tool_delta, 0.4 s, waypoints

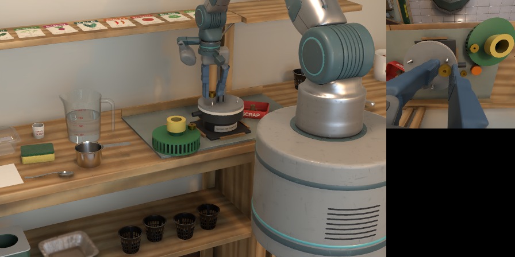R 59 721 1897, 0 100 1, -99 0 -14, 24. Base. Camera 867, 1 41 91, 100 -2 0

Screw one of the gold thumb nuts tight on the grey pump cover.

R510500503500500500494 B500500500
